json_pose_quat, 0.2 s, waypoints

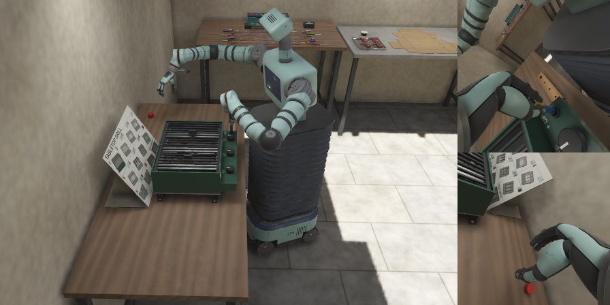R 602 -259 212, 0 0 -100, 94 34 0, 49, tips 13 9 105, 18 70 105, 3 70 105. L 349 62 167, 0 0 -100, 34 94 0, 5, tips 13 -29 105, 18 -45 105, 3 -47 106. Base. Camera 906 1589 1176, -27 -76 -59, -94 33 1
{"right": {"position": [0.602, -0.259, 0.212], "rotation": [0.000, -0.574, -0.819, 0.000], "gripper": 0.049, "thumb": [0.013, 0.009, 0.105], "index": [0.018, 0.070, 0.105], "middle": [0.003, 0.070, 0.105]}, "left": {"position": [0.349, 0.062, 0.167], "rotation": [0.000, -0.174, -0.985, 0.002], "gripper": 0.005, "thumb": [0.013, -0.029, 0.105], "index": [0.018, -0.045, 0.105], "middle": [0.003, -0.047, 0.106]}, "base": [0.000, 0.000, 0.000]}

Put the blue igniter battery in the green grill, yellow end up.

{"right": {"rotation": [-0.001, -0.574, -0.819, 0.002], "thumb": [0.013, 0.008, 0.105], "middle": [0.003, 0.070, 0.106]}, "left": {"position": [0.347, 0.062, 0.152], "rotation": [0.001, -0.174, -0.985, 0.001], "gripper": 0.000, "thumb": [0.013, -0.039, 0.102], "index": [0.017, -0.040, 0.103], "middle": [0.004, -0.040, 0.103]}}
